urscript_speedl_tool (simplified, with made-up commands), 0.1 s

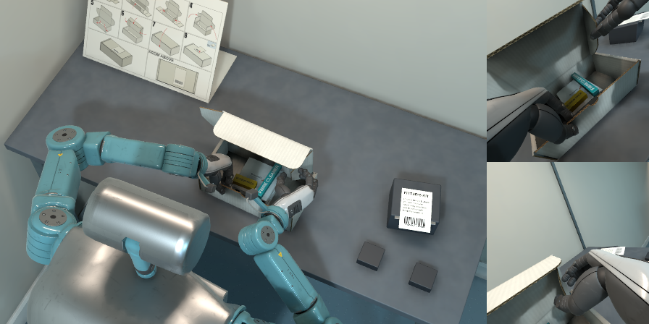R 99 1487 876, -8 41 91, 99 -7 12, 28, tips 15 25 124, 21 67 125, 4 69 125. L -72 1589 901, 12 97 -20, -57 -9 -81, 0, tips 16 -39 124, 22 -52 126, 5 -51 123. Base. Camera 2454, -1 85 52, 100 1 0

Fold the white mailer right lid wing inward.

right: speedl(in_tool([-0.058, 0.047, -0.071, 0.19, 0.05, -0.22]), a=5)
right: rq_move(142)
right: set_thumb([0.000, -0.060, 0.000])
right: set_index([0.000, 0.074, -0.002])
right: set_middle([0.000, 0.060, 0.000])
left: speedl(in_tool([0.000, 0.000, 0.000, 0.00, 0.00, 0.00]), a=5)
left: rq_move(255)
left: set_thumb([0.000, 0.000, 0.000])
left: set_index([0.000, 0.000, 0.000])
left: set_middle([0.000, 0.000, 0.000])
set_base([0.000, 0.000, 0.00])
